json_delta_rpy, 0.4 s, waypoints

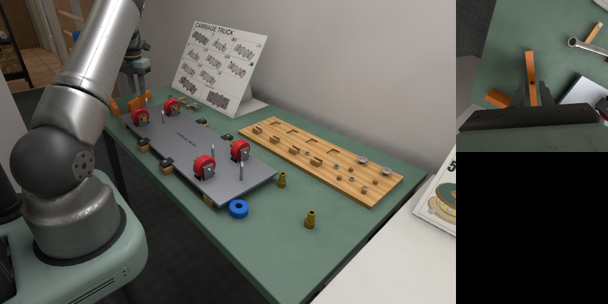R 397 543 32, 0 0 -100, 55 -83 0, 29. Base. Camera 27 -465 423, 53 65 -55, 78 -62 1

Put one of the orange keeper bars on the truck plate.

{"arm": {"position": {"x": -0.5, "y": -0.1, "z": -27.9}}}
